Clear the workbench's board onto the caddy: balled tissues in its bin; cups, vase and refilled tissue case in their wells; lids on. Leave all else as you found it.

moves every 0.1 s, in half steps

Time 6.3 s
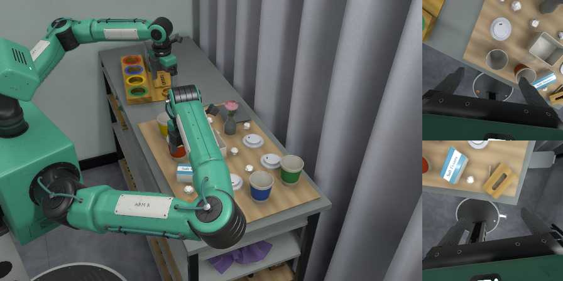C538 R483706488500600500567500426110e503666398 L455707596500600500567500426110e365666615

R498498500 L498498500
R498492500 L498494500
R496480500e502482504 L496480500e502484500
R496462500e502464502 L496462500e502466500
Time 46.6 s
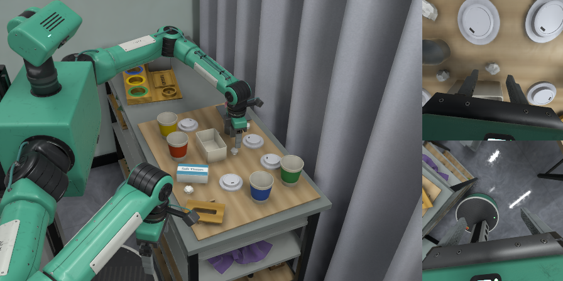C538 R470705407500600500482500402110e414670336 L522751567500600500525500403057e458681633

L496556500
L496550500
L496534500
L498516502
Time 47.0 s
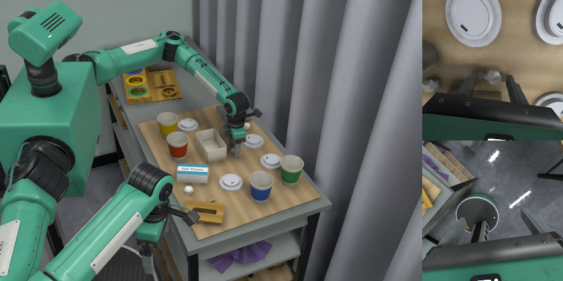C538 R471705407499600500482500402110e414670336 L522762567500600500525500403057e459685632

L498504502
hold
L498498500500500500464
hold
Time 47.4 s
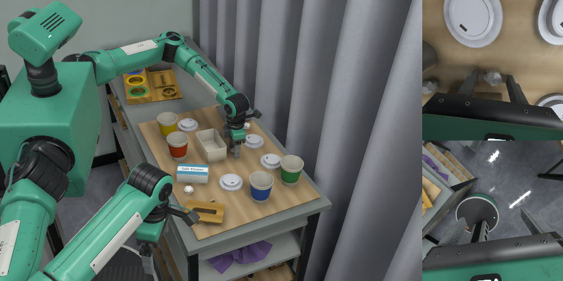C538 R470705407500600500482500402110e414670336 L522764567500600500525501403053e459686632

hold
hold
L498494502
L498476502
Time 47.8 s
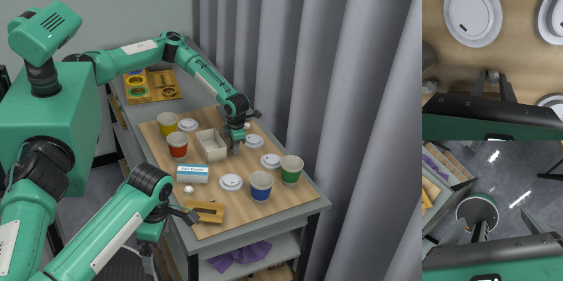C538 R470705407499600500482500402110e414670336 L522763567500600501525501403028e459686632

L494454506
L486430524
L477416544500500498490e464458536
L467422564
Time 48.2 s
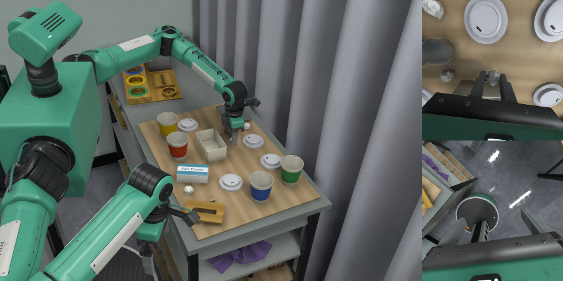C538 R471705407499600500482500402110e414670336 L520750572501600501525500403028e454680637

L457440577502500500500
L451466591
L449482599
L447492601502500502500
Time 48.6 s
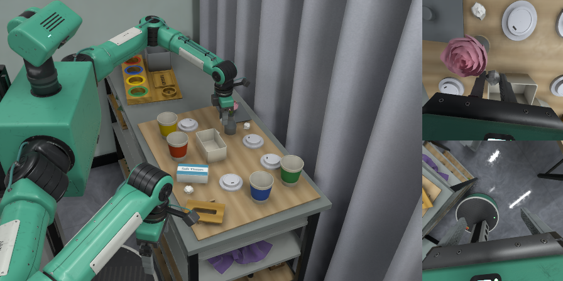C538 R470705407499600500482500402110e414670336 L511742587501600501525501403028e438676648

L447494601e415494543
L447492601502500500500e411492537
L447492601502500500500
L447492601504500500500
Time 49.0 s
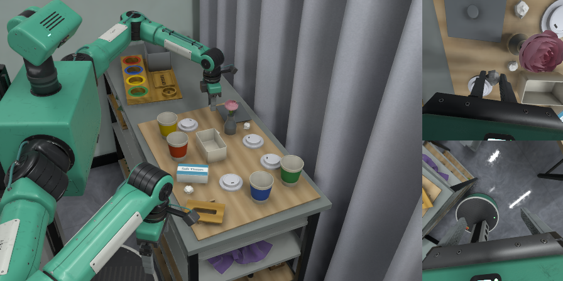C538 R470705408499600500482500402110e414669336 L499741611501600502525502403028e418675656

L447492601
L447492601
L447492601502498500500
L447492601
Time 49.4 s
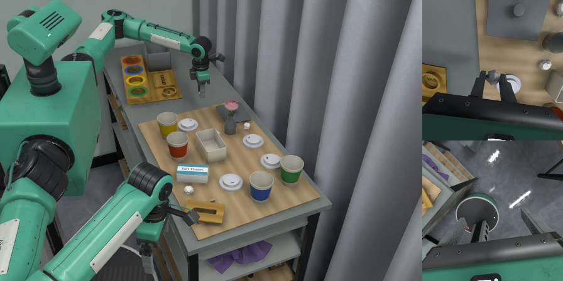C538 R470705408499600500482500402110e414669336 L488739633501600504525503403028e399676659

L447492601504500500500
L447492601
L447490601
L445492599502500498500e438504495
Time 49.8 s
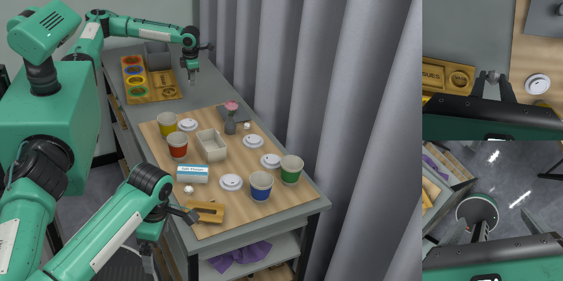C538 R470705408499600500482500402110e414669336 L477738654501600505525504403028e384676660

L445492599e444506495
Re502502498 L447490599504500500500e454508493
L447490599
L447492599
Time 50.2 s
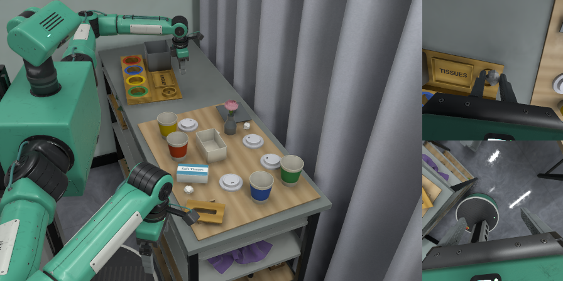C538 R470705408500600500482500402110e414670336 L465736676502600506525506403028e373677658

L445492601502500500500
L447492601504500500500
L447492599e484504494
L447490599504500500500e490506498
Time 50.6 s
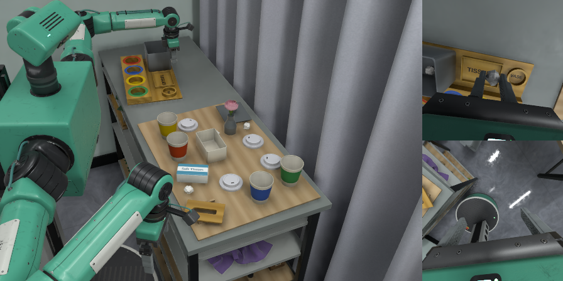C538 R470705408500600500482500402110e414670336 L454735697502600507525507403028e368677657

L447490599e496504498
L445492599
L447492599504500500500
L447492599
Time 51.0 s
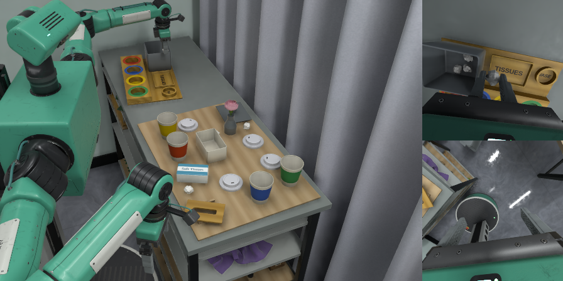C538 R470705408500600500482500402110e414669336 L443734719502600508525508404028e368677657

L449494597
L453498591504500500500
L459508577
L471534552
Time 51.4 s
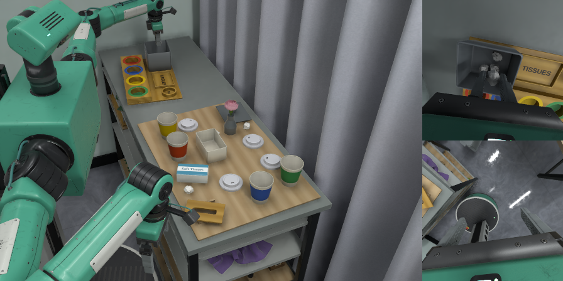C538 R470705408500600500482500402110e414669336 L432735738502600509525509404028e375676659

L486560526
L494582508
L498588500
L498572498
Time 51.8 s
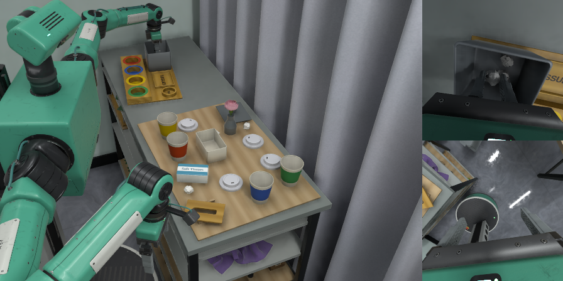C538 R470705408500600500482500402110e414669336 L431751742502599510525509404028e381677659

L500548498
L498522498
hold
hold
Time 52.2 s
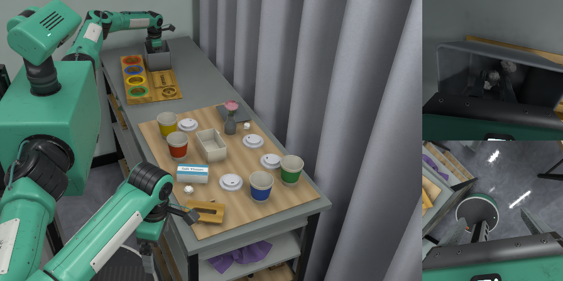C538 R470705408500600500482500402110e414669336 L431758742502599510525509404028e383677659

L500498498
L500498498502500498510
hold
L498492498500500500500
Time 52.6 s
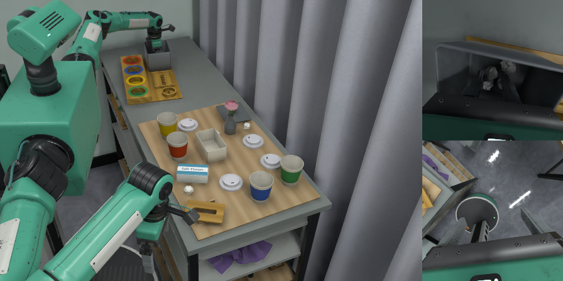C538 R470705408499600500482500402110e414669336 L431758742503599511525510404038e382677659

L498472498
L498450498
L498422498
L498404496e476502498
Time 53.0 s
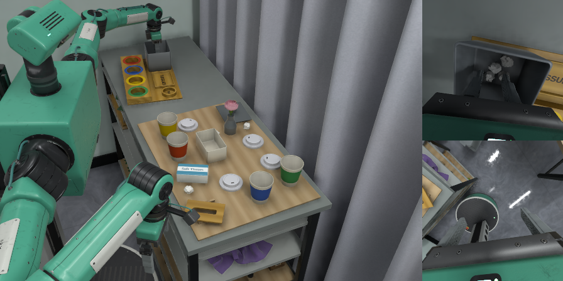C538 R470705408499600500482500402110e414669336 L431748742502599511525510404038e379676659

L502412486500502500500e474504496
L504434470500504500500e468506494
L513462440500510502500
L517484414498516502519
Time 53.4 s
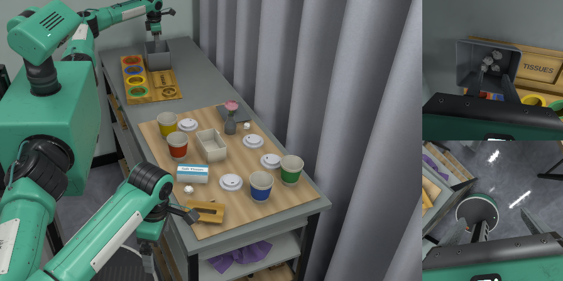C538 R470705408499600500482500402110e414670336 L433734733502599511520510403038e372677658

L519496396498518502500
L521500388498520502500
L524500386498520502500e456502487
L524500386496520502500e462506487
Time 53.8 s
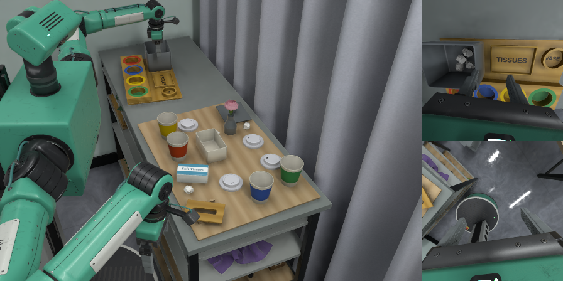C538 R470705408499600500482500402110e414670336 L437734713502599510507510401057e360677655

L524502386496520500500e470508490
L524502386496522502500
L522502386498522502500
L522502386498520502500
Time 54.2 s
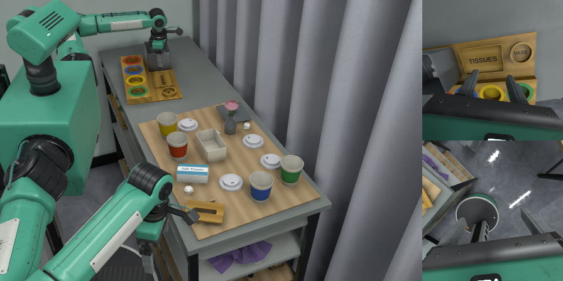C538 R470705408499600500482500402110e414669336 L442734690502600509492509401057e354678653

L524500386496520502500e494504498
L524500386496520502500
L524502386496522502500
L524502386496522502500
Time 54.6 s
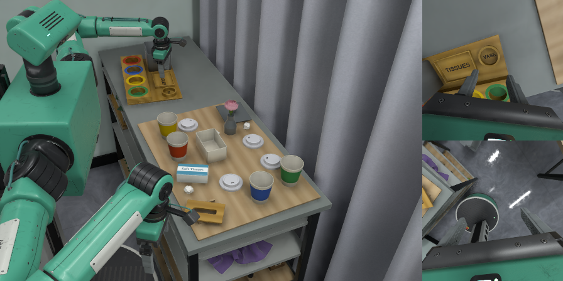C538 R470705408499600500482500402110e414669336 L448735663501600508475508403057e354678653

L524500386498520500500e524498508
L523500388498520502500e534504510
L523500388496520502500
L523500388496520502500
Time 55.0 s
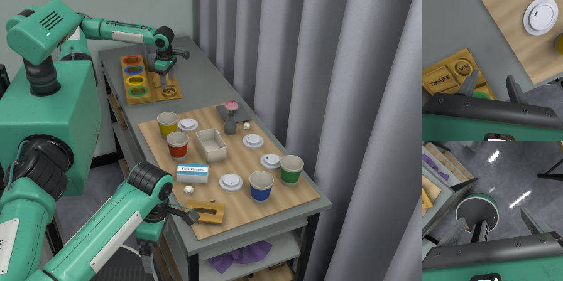C538 R470705408499600500482500402110e414669336 L454735640501600506462506408057e361677655

L521502388498522502500
L521500388498522500500
L521500388498520500500
L521500388496520502500
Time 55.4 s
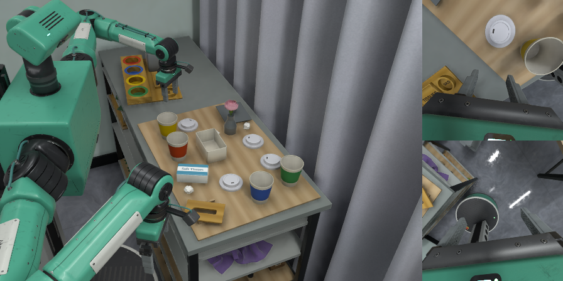C538 R470705408499600500482500402110e414669336 L459735616501600506448505415057e375676659

L523500388496520502500
L523500390498520500500
L521500390498520500500
L521500388498520500500
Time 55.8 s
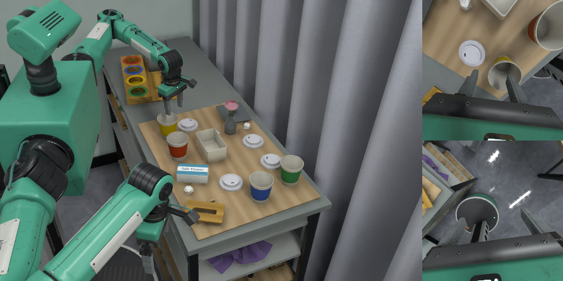C538 R471705408499600500482500402110e414669336 L464736593501600504436504423057e397676660

Re502500502 L521500388498520502500e632496478
L521500390498522502500e634492468
L523500390498522500500e633494460
L521500388496520500500e631496446
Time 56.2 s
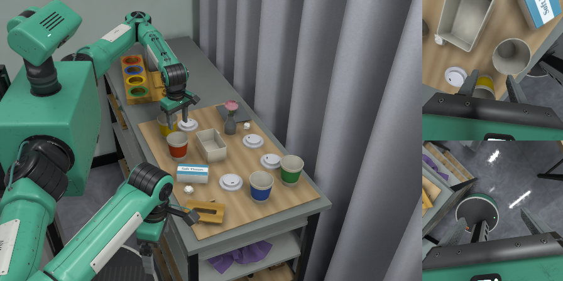C538 R471705408499600500482500402110e414669336 L469736573501600503426503433057e426675653

L521500390496520500500
L521500390498520500500
L521508390498520500500
L521516392498520500500
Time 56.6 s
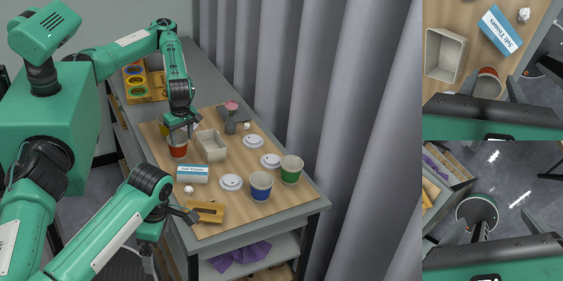C538 R471705407499600500482500402110e414670336 L474737546501600502416502446057e452675638

L519528396498520500500e595512409
L519534398498520500500
L519536400498518500500
L517536404496518500500
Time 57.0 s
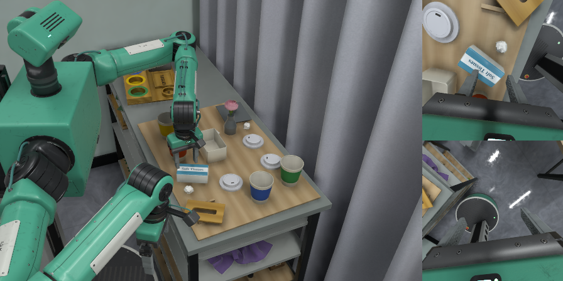C538 R471705407499600500482500402110e414670336 L479745524500600501409501458057e471679618

L513530422496514500500
L511520446498510500500
L504510474
L500502492
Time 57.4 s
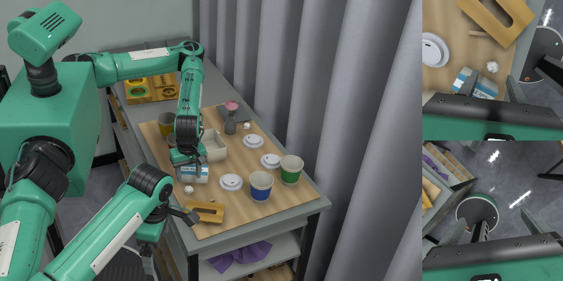C538 R471705407499600500482500402110e414670336 L481749514500600500407500464057e478683606

hold
hold
hold
L498498502500502500500
L498510504
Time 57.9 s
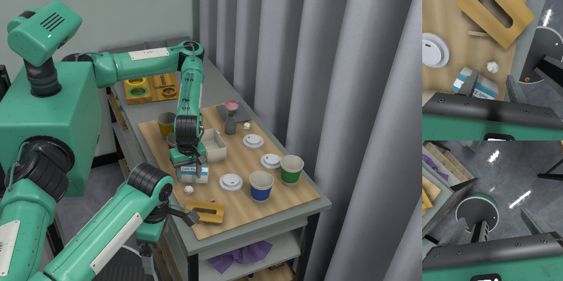C538 R470705407500600500482500402110e414670336 L481749514500600500407500464057e479683606

L496528506
L494544506e498520500
L496554504
L496554502
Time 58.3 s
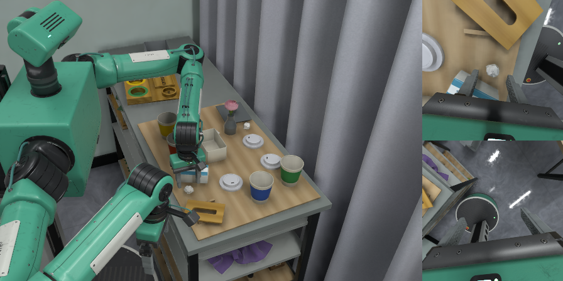C538 R470705407499600500482500402110e414670336 L481757515500600500406500465057e478687606

L496542502
L498524502
L498510502
hold
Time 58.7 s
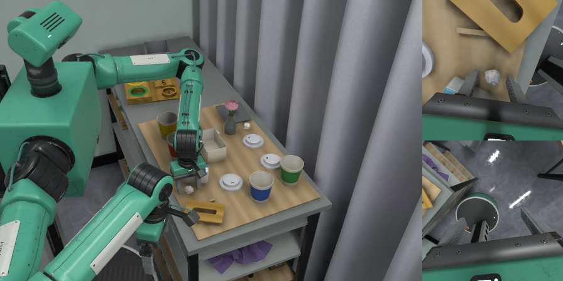C538 R471705407499600500482500402110e414670336 L481764515500600500406500465057e478691606

hold
L498498500500502498464
hold
L498498502500500500500
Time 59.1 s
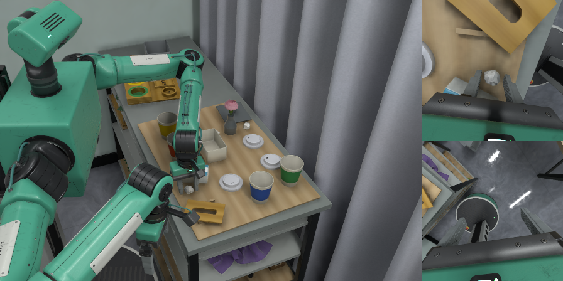C538 R470705407499600500482500402110e414670336 L481764515501600500406501466033e478691606

hold
hold
hold
L498486502
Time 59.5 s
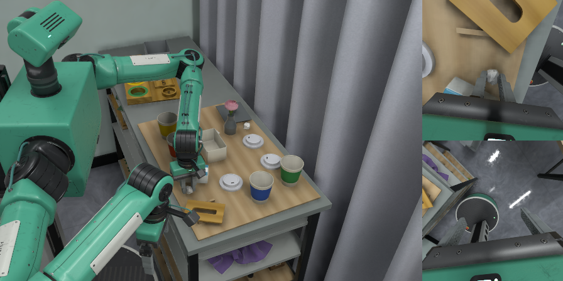C538 R470705407499600500482500402110e414670336 L481764515500600500406500465024e478691606

L498466502498500500495
L496442512
L494422528500500500500
L489418554e475444550
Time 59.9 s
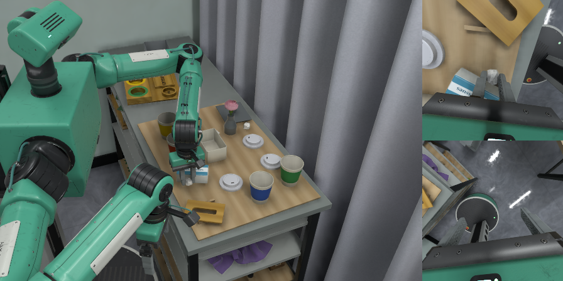C538 R471705407499600500482500402110e414670336 L480753517500600499406500465024e476685610

L483430580
L479440596
L477446602
L477456604
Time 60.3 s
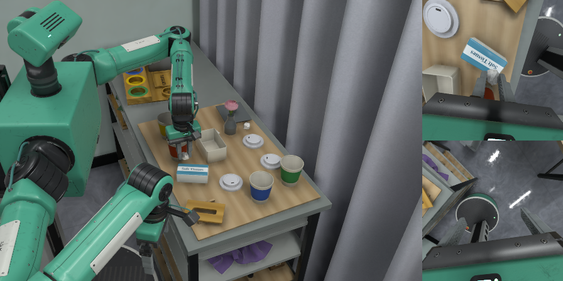C538 R470705407499600500482500402110e414670336 L476739536501600499406500465024e464676628

L477468608
L475482612
L474492614e381492580
L474496614
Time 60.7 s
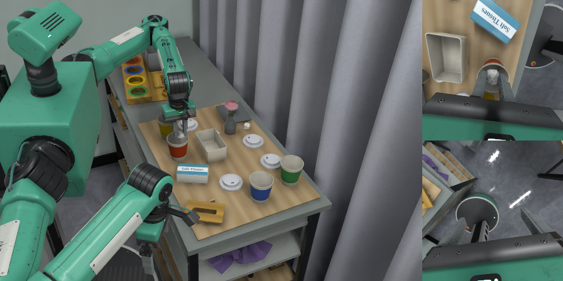C538 R470705407499600500482500402110e414670336 L471735559500600499406500466024e440674646

L475498612
L475498612
L474498614
L474498614
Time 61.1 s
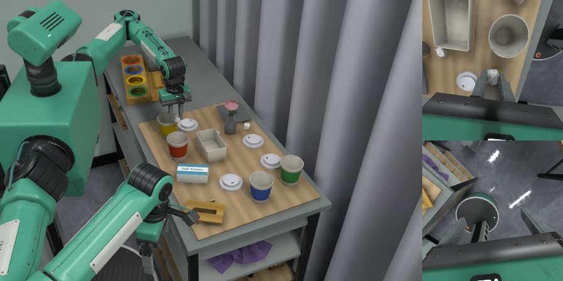C538 R470705407499600500482500402110e414670336 L467735579500600499406500466024e411675658

L475498612
L477498612
L476498614
L475498612
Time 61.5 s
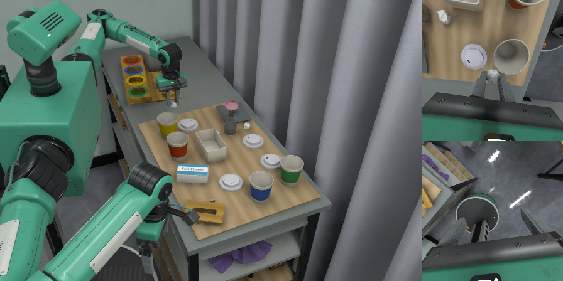C538 R470705408499600500482500402110e414670336 L461734606500600499406500465024e384676660

Re502500498 L473498612e410508491
L475498612
L475498612
L475498612
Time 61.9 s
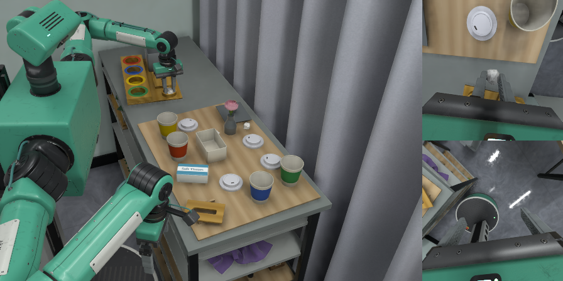C538 R470705408499600500482500402110e414670336 L456734630500600499406500465024e366677657

L475498612e452502487
L475498612e462506487
L475498612e470508490
L477496612e482502494
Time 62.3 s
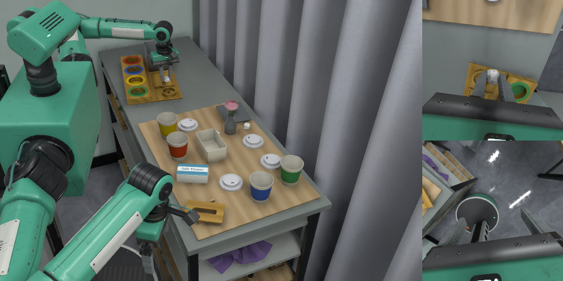C538 R470705408500600500482500402110e414669336 L450734654500600499406500465024e357678654

L475498610e490502496
L475498610
L475496612
L475496612
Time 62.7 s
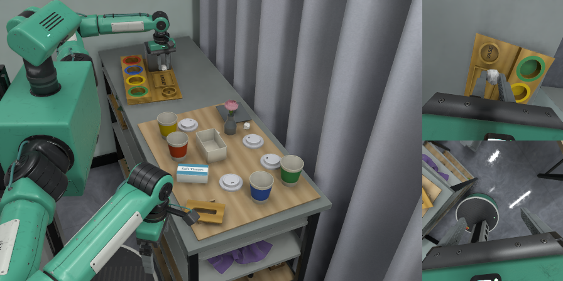C538 R470705408499600500482500402110e414670336 L446734675501600498406500466024e355678653

L475498610504500500500e518500506
L477498610e524504508
L477496612e532504510
L475496612
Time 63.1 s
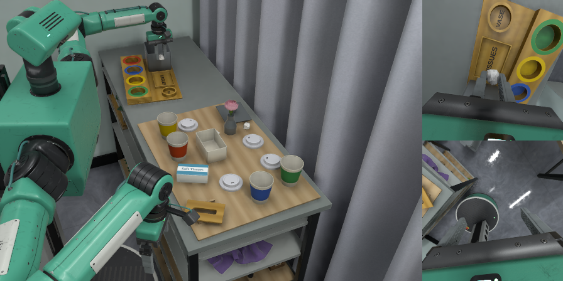C538 R470705408500600500482500402110e414670336 L440734701501600499406500466024e359678655

L477496610
L477498606
L479500600502500502500
L485516578
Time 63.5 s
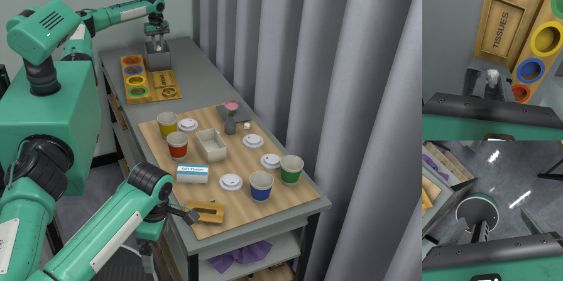C538 R470705408500600500482500402110e414669336 L435734722501600499406500466024e370677658

L491542548
L496568522
L498586506
L498582500
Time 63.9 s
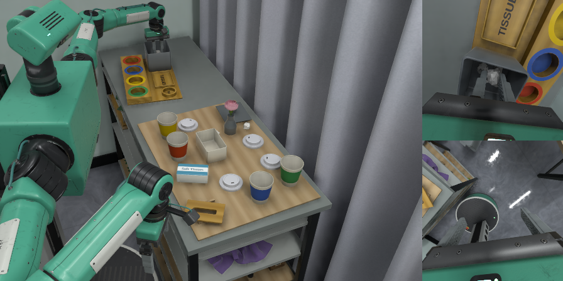C538 R470705408500600500482500402110e414669336 L433748731500600499406500466024e378676659

L500562498
L500536498
hold
L498500498
